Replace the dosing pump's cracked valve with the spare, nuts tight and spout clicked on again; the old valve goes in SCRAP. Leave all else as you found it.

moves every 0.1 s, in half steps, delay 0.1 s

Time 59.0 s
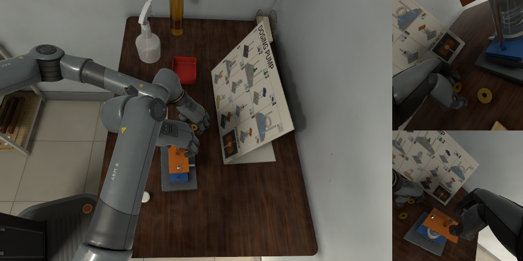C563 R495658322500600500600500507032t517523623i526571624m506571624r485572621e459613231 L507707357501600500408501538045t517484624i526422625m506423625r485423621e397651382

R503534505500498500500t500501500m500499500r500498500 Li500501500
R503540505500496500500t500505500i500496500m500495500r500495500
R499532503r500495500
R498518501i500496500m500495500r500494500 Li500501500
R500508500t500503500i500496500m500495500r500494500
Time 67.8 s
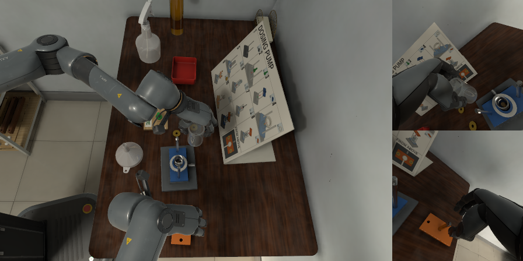C563 R501674276500600500600500496051t517514623i527581625m506581625r484581621e454619191 L507671339500600500400500499043t517482623i526424624m506422624r485429621e401640383

R490466574500496500500 L473534601500504500500
R489474593 L475534600500504500500
R487478602499496498500 L477540588500504500500e455494526
R485480603499496498500 L480544568e467500518
R484484602502496499500 L489554538501502502500
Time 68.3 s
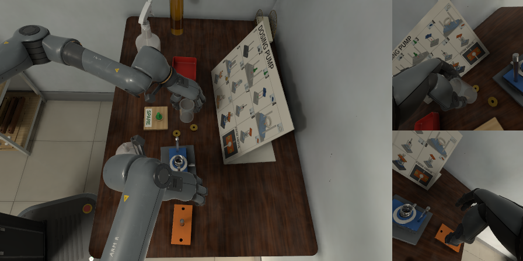C563 R497665302500600499600500500074t517501623i528592625m506592625r483592621e460617212 L500683366500600500400500503043t517482623i526424624m506422624r485429621e388640391

R485490599502496499500 L496562514501504502500
R489514590502494499500 L501552502
R491540575500494500500 L499536498t502484497i499508499m500507499
R492566548500494500500 L499518498t501495500i500503500m500502500
R494580523502494499500 Lt500501500i500499500m500499500r500499500
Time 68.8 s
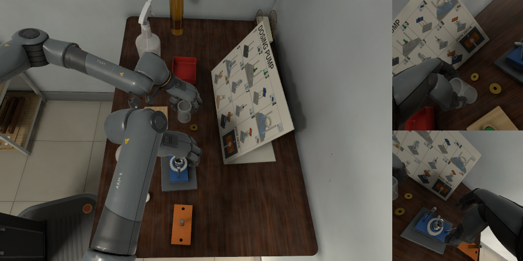C563 R494672323499600499600501505074t517501623i528592625m506592625r483592621e460620232 L499694368500600500400500505044t517483623i526423625m506422625r485429621e387645391

R499568507 L500500500t500501500i500499500m500499500r500498500
R500546500 Lt500502500i500498500m500498500r500497500
R500524500 Lt500502500i500498500m500498500r500497500
Lt500506500i501494500m500494500r499493500
Lt500511500i501490500m500490500r499484500
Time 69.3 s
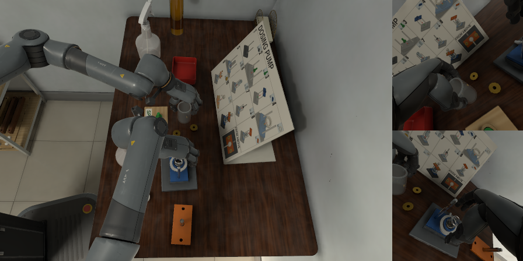C563 R494683324500600500600500506074t517501623i528592625m506592625r483592621e460625233 L500694368500600500400500505049t517485624i526421625m506419625r485426621e387645390

Lm500493500r499486500
Lt500506500
hold
R500504500500498500500
R503522505
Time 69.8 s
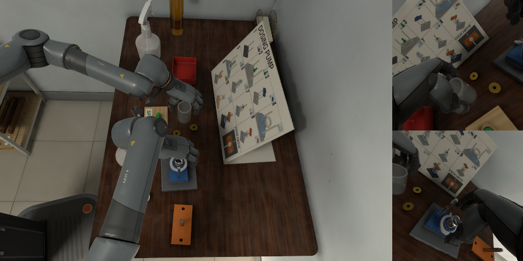C563 R494683324500600500600500506074t517501623i528592625m506592625r483592621e460625233 L500694368500600500400500505068t517496624i527411625m506411625r484411621e387645390

R503542510500496500500
R503556510
R503558505t500505500i500498499m500496499r500497500
R501550502t500510500i499493499m500491499r501491500
R500534500t500513500i499490500m500488500r501489500
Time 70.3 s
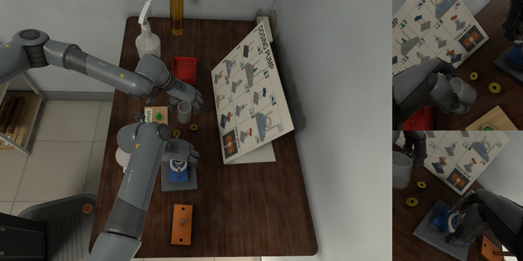C563 R495696326500600500600500508071t517503623i528591625m506590624r483591621e459631236 L500694368500600500400500505068t517496624i527411625m506411625r484411621e387645390

R500516500t500512500i499487500m500488500r501489500
R500504500t500501500i500496500m500496500r500495500
Rt500506500i500498500m500499500r500499499
Rt501515499i500495500m500498500r500498499
Rt502522497i499491499m500496499
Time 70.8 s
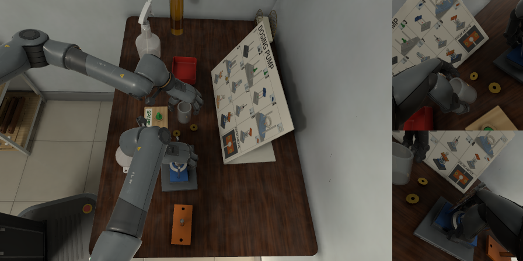C563 R495698326500600500600500508055t516510624i527582625m506582624r484582621e459632236 L500694368500600500400500505068t517496624i527411625m506411625r484411621e387645390

Rm500495499
Rt501521497i499487499m500492499
Rm500491499
R499500498
R499498498
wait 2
R499478498e501498497
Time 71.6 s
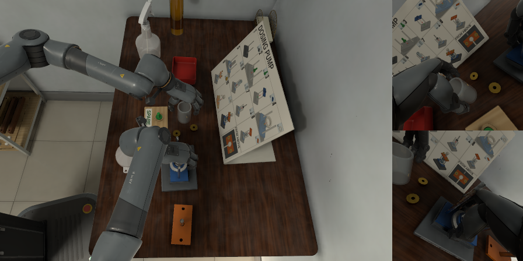C563 R495698326500600500600500508053t516513624i527582625m506583624r484582621e459632236 L500694368499600500400499505068t517496624i527411625m506411625r484411621e387645391

R500454500
R500434500
R498424501
R500418500
R500418500
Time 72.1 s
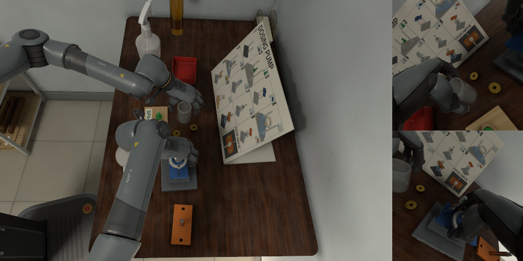C563 R495684326500600500600500508053t516513624i527582625m506582625r484582621e460625234 L500694368499600500400500505068t517496624i527411625m506411625r484411621e387645390

R500420500
R501422502 L499496498
R504430498 L499478498
R510438493 L500456500t500497500i500503500m500503500r500502500
R529456478e501490481 L502432499502498499500t500491500i499508500m500508500r501508500
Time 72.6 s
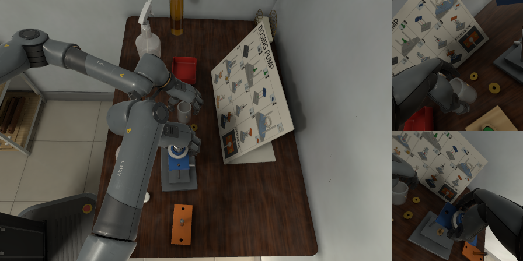C563 R496662326500600500600500509053t516513624i527582625m506582625r484582621e459615233 L500690368500600500400500505067t517495624i527412625m506412625r484411621e387643391

R548474463 L501420493t500488500i499512500m500512500r501511500
R567484448 L499424473502496499500t500488500i499512500m500512500r501512500
R579482439 L498442454504496500500t500490500i499511500m500511500r501511500
R581480436 L496456429505496502500t500492500i500505500m500505500r500505500
R580478438 L494462410505496502500t500498500i500504500m500504500r500504500
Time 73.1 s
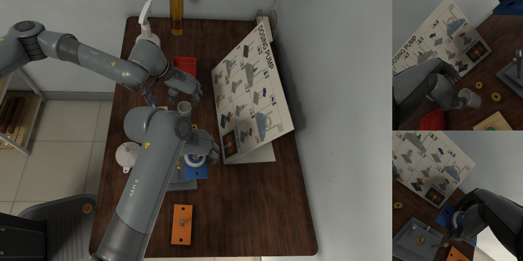C563 R511657314500600500600500509053t516513624i527582625m506582625r484582621e460615224 L499674361500600503400500502038t517481624i526427625m506427625r485426621e390638391

R577480440 L495466403504494500500t500498500m500501500e540490481
R571482446 L495466403504494500500t500497499i500504499m500503499
R554486457499500498500 L494466401504496500500t500499500i500501500m500501500
R535490472 L492468402504496500500t500499500i500499500
R516496487 L493482408505494502500m500499500
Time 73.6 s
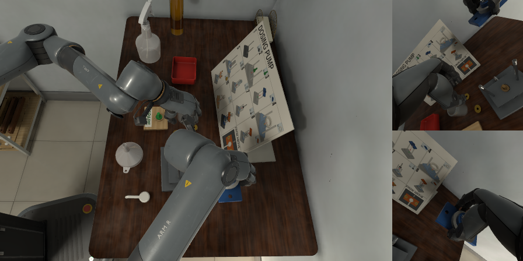C563 R529653300500600500600500509053t516513624i527582625m506582625r484582621e460614220 L497664335500600507400500497031t517477623i526430624m506430624r485428621e402636384

R505498497 L495500419505494502500i500499500
L496532438504494500500
L498554462504496500500
L498554483503496501500e504514491
R498498501 L499540494e502510495
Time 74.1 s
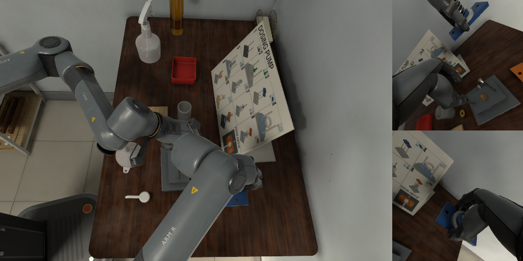C563 R531652300500600500600500509053t516513624i527582625m506582625r484582621e460614220 L496671319499599512400500491032t517477624i526429625m506429624r485428621e409639377

L499522498502500499500
hold
L500500500500500500500
Rt503521497r500497500
L498502501
